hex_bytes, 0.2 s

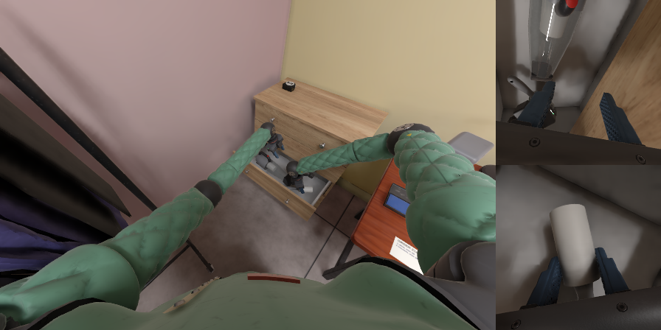R 352 937 567, 43 90 -12, -8 -9 -99, 42. L 203 773 738, 45 89 2, 58 -31 75, 58. Camera 1243, 0 77 63, 100 0 0

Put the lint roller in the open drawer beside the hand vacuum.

7E57F5880800800800AB980080080080080080078A
